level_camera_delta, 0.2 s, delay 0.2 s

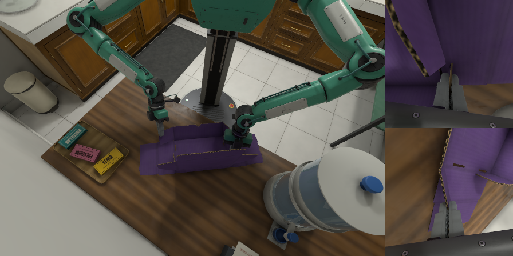R -122 738 355, 7 81 -58, 52 -52 -67, 2. L 201 768 270, -8 92 -38, 98 1 -17, 2. Base. Camera 806, 2 89 46, 100 -3 0

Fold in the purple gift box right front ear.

R522491503498471524498 L500501500500500500499 B500500500
